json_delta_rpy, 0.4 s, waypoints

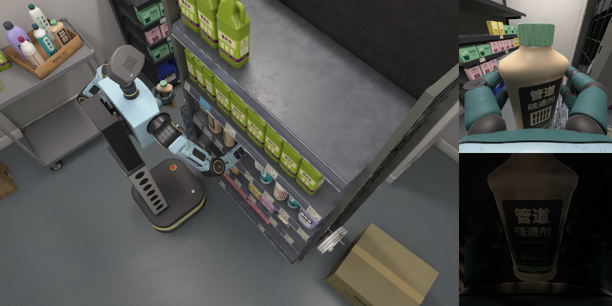R 672 -357 102, 100 -1 -1, -1 -100 -1, 81, tips 19 -51 131, 19 46 131, -19 46 131, -19 -50 131. L 287 197 135, 94 35 0, 35 -94 -1, 79, tips 18 48 131, 19 -47 131, -19 -47 131, -19 47 131. Base. Camera -176 -1018 1655, 28 39 -88, 77 -63 -3

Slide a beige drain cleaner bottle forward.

{"right": {"position": {"x": -80.6, "y": -7.0, "z": 3.2}, "rotation": {"roll": -0.4, "pitch": -0.3, "yaw": 0.5}, "grip": 0.59, "thumb": {"thumb_x": 0.1, "thumb_y": 25.3, "thumb_z": -0.3}, "index": {"index_x": 0.0, "index_y": -38.0, "index_z": -7.0}, "middle": {"middle_x": 0.0, "middle_y": -36.4, "middle_z": -5.6}, "ring": {"ring_x": 0.0, "ring_y": 42.2, "ring_z": -5.8}}, "left": {"position": {"x": -0.6, "y": 0.1, "z": 1.1}, "grip": 0.57, "thumb": {"thumb_x": 0.0, "thumb_y": -27.1, "thumb_z": -2.1}, "index": {"index_x": -1.0, "index_y": 38.9, "index_z": -6.0}, "middle": {"middle_x": 0.0, "middle_y": 39.1, "middle_z": -5.0}, "ring": {"ring_x": -1.0, "ring_y": -37.0, "ring_z": -6.0}}, "base": {"forward": 0.1, "left": -0.1, "turn_left": 0.0}}
